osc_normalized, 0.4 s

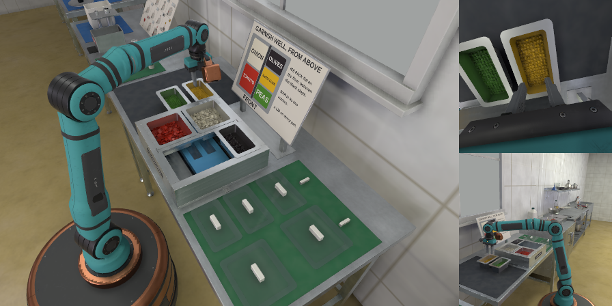R 562 475 120, 0 -1 -100, 95 30 0, 38. Base. Camera 430 -716 887, 15 68 -72, 98 -22 0

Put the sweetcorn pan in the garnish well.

[-0.013, 0.062, -0.146, 0.000, 0.000, 0.000, 0.31, 0.000, 0.000, 0.000]
